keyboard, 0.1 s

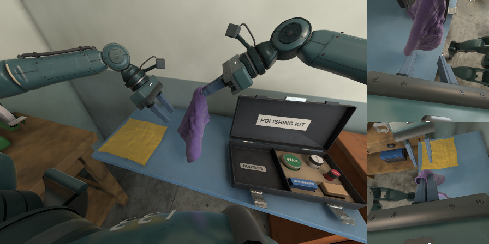R 59 187 343, -75 65 14, 19 0 98, 2. L -50 268 346, 59 80 -11, -18 0 -98, 44. Base. Head 20 41. Camera 531, 0 66 75, 100 0 0

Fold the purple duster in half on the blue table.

R> r5 x2 L> a6 r1 w1 l1
